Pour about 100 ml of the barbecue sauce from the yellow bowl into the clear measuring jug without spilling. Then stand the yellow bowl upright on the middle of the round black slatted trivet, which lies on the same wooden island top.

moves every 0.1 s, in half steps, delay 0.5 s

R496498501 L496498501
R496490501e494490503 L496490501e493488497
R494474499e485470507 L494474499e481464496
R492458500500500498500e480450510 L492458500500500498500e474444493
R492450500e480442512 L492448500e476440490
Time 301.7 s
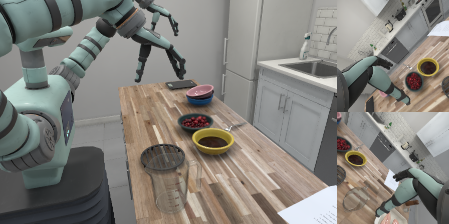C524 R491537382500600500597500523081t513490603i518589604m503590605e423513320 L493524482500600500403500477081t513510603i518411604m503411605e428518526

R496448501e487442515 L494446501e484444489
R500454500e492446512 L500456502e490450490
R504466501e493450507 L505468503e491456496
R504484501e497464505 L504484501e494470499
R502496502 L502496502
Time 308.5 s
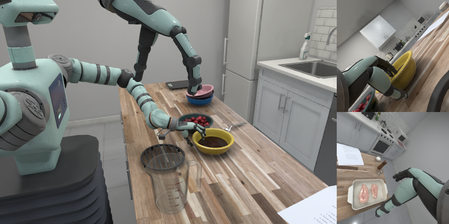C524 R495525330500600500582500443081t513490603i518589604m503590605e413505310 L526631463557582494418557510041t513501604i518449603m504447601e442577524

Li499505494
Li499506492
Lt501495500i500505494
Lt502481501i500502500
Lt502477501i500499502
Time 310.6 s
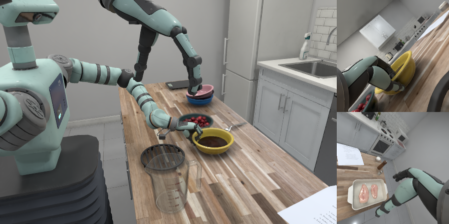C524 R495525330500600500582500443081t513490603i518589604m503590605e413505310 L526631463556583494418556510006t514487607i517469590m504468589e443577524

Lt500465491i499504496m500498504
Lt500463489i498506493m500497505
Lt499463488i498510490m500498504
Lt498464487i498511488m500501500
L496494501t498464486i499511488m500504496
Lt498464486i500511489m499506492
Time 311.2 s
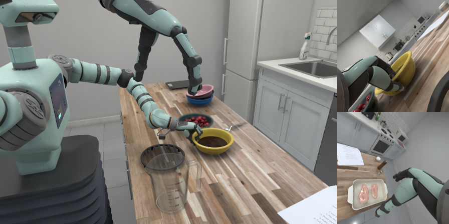C524 R495525330500600500582500443081t513490603i518589604m503590605e413505310 L525631463556583493418556510006t514486607i517468591m504468590e442577524

hold
Lt498473494i499510495m500506494
Lt498473493m501508491
Li498509495m502511488
Li498510492m503510488
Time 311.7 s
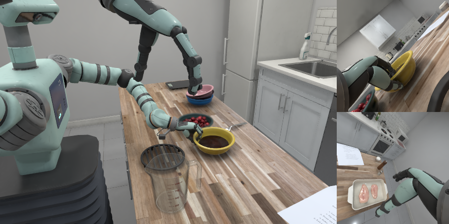C524 R495525330500600500582500443081t513490603i518589604m503590605e413505310 L526631463556583493418556509004t513481606i517465592m504464594e442577524

Lt498472493i497511490m503510488
L498490502i498511488m502510488
L496484503
L496478501
L496472501e503482504
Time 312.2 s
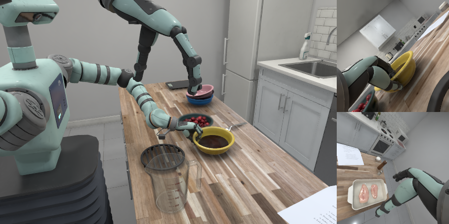C524 R495525330500600500582500443081t513490603i518589604m503590605e413505310 L525631463556583493418557509005t512483607i517467592m504466592e442577524

L496472501
L496476501
L496482503499500496500
hold
hold
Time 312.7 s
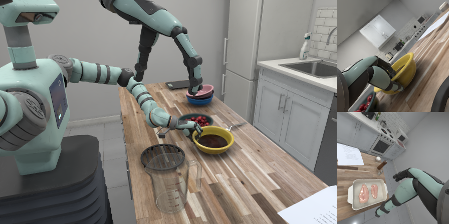C524 R495525330500600500582500443081t513490603i518589604m503590605e413505310 L526629463556583493418556510006t510486607i517468591m505467590e443574525

hold
L494486499499502496500
L492478500497504496500
L488466500493506497500
L482456500489510498500
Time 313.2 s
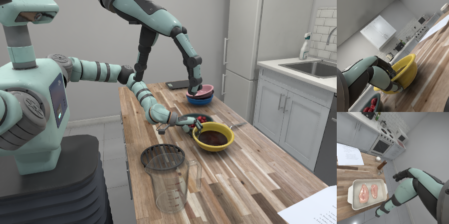C524 R495525330500600500582500443081t513490603i518589604m503590605e413505310 L525625464556582493418557509006t510486607i517468591m505467590e443573526

L470446492487514498500e489470525
L460440485485514497500e485466527
L453436477487516496500e485470525
L445436468489518498500
L439440461493516497500
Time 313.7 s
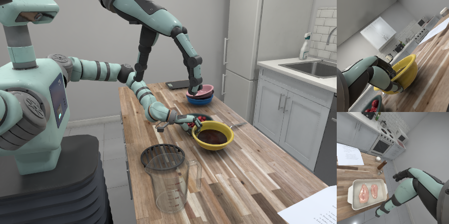C524 R495525330500600500582500443081t513490603i518589604m503590605e413505310 L524621463556582488419557511007t510487607i517468591m505467590e441570529

L436444456498516498500
L436448454500516500500e504468497
L435452452500514502500e509466492
L435454448503514504500e514462487
L436454445504516507500e518454480
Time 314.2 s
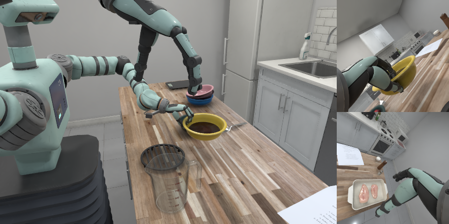C524 R495525330500600500582500443081t513490603i518589604m503590605e413505310 L512606456553580471420558516006t509487607i517468591m505467590e437561536

L438454445505516513500
L438456443507516515500
L439460441509514515500
Re502500500 L439462441509514516500e526432448
L442466442509516516500e520430445
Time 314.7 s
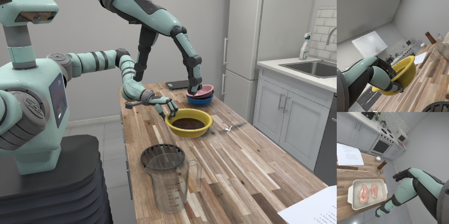C524 R495525330500600500582500443081t513490603i518589604m503590605e413505310 L495594442546582466421555528006t509487607i517468591m505467590e440550533

L444472446509514515500
L448478451508514511500
L453482456505514507500
L460486465503510505500
L466490474500508502500
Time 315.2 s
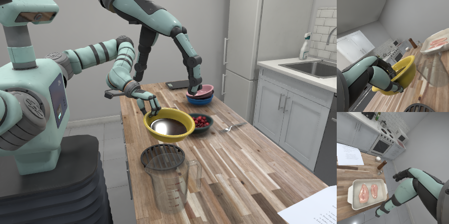C524 R495525330500600500582500443081t513490603i518589604m503590605e413505310 L478585426526591468418539543006t509487607i517468591m505467590e447533521

L476492482500506500500
L484494491500504498500
L491494498498502498500
hold
hold
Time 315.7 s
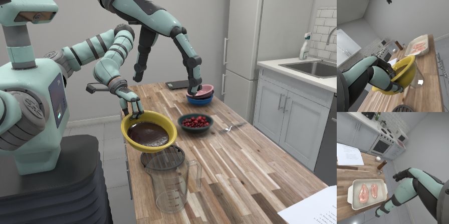C524 R495525330500600500582500443081t513490603i518589604m503590605e413505310 L466582414514595472421528554006t509487607i517468591m505467590e450525510

hold
hold
hold
hold
hold
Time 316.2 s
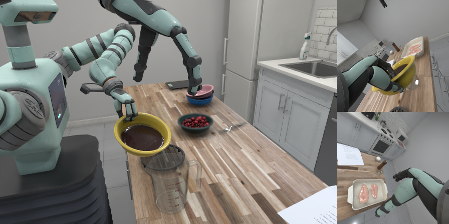C524 R495525330500600500582500443081t513490603i518589604m503590605e413505310 L463582411513595471422527556006t509486607i517468591m505467590e451525508

L496494503
hold
hold
hold
hold
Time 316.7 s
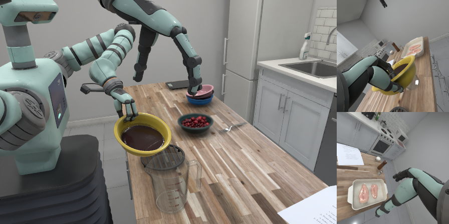C524 R495525330500600500582500443081t513490603i518589604m503590605e413505310 L463582411512595471422527556006t509487607i517468591m505467590e451525508

hold
hold
hold
hold
hold
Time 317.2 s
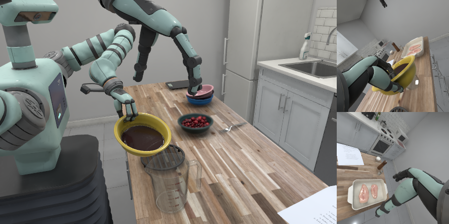C524 R495525330500600500582500443081t513490603i518589604m503590605e413505310 L463582411512595471422527556006t509487607i517468591m505467590e451525508

hold
hold
hold
hold
hold
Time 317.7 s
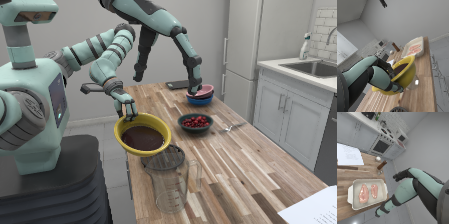C524 R495525330500600500582500443081t513490603i518589604m503590605e413505310 L463582411512595471422527556006t509487607i517468591m505467590e451525508

hold
hold
hold
hold
hold
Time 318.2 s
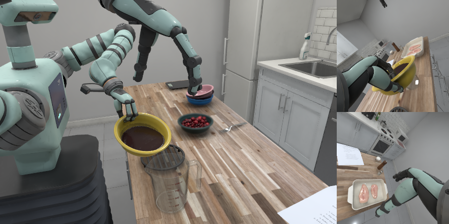C524 R495525330500600500582500443081t513490603i518589604m503590605e413505310 L463582411512595471422527556006t509487607i517468591m505467590e451525508

hold
L496492501500502500500
L498490500500502502500
L500488500501502504500
L500488500501502506500
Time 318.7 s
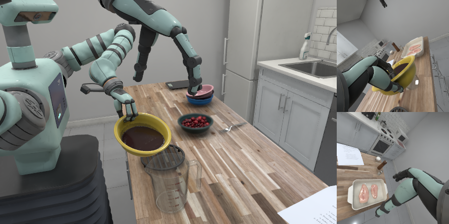C524 R495525330500600500582500443081t513490603i518589604m503590605e413505310 L463582411512595471422527556006t509487607i517468591m505467590e451525508

L502486500502504508500
L504484497502504510500e491476494
L504482497504504511500
L505480495507504513500
L507480495507502513500
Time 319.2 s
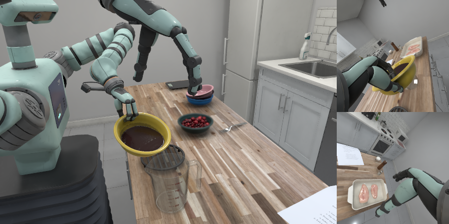C524 R495525330500600500582500443081t513490603i518589604m503590605e413505310 L463581411508596472422524558006t509486607i517468591m505467590e450523508

L507480495507502513500
L507480495508502511500
L507480495508500511500
L507480495508498511500e495480476
L507480495508500509500e497484476
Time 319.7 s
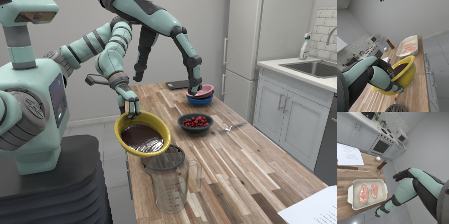C524 R495525330500600500582500443081t513490603i518589604m503590605e413505310 L465578410495597477422511561006t509486607i517468591m505467590e447516505

L507480495508500509500e500492480
L505482495505500507500e502496481
L505482495505500507500
L505484497505500505500
L504486497505500505500
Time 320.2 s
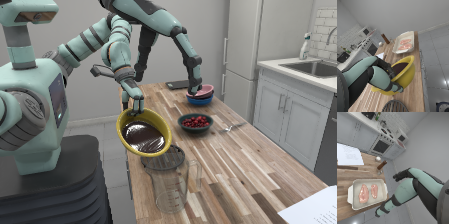C524 R495525330500600500582500443081t513490603i518589604m503590605e413505310 L467574408483598486421495562006t509486607i517468591m505467589e446510499

L503486495505500505500
L503486495505500505500
L504486497503500505500
L505484497503500505500
L505486495505500505500
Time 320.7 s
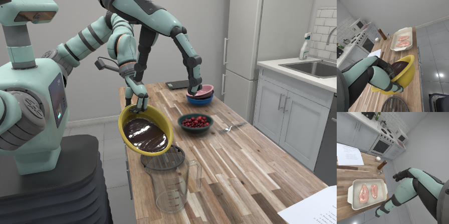C524 R495525330500600500582500443081t513490603i518589604m503590605e413505310 L469572406475597493423485561006t509486607i517468591m505467589e447510495

L503486495505500505500
L503486495505500505500
L505488495505500505500
L505488497505500505500
L505488497505500505500
